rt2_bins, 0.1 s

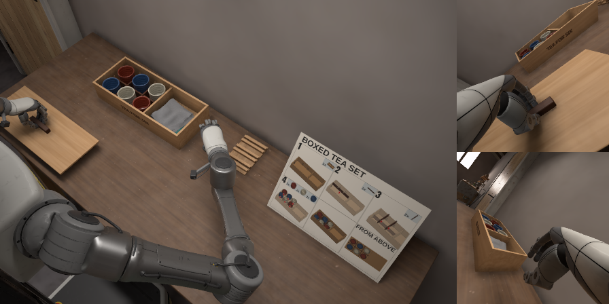R 634 -97 148, 37 45 -81, 52 62 59, 30, tips 15 28 134, 25 74 135, 6 74 135, -11 74 132. L 342 486 73, 3 -1 -100, -100 2 -3, 12, tips 17 -38 133, 25 -66 135, 6 -67 134, -11 -67 132. Base. Camera 32 -694 1300, 43 36 -83, 62 -78 -2

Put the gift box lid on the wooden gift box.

0 128 128 128 128 128 128 183 128 128 128 128 128 128 128 128 128 128 128 128 128 128 130 128 128 128 255 128 128 127 128 128 128 128 128 128 128 128 128 128 128 128
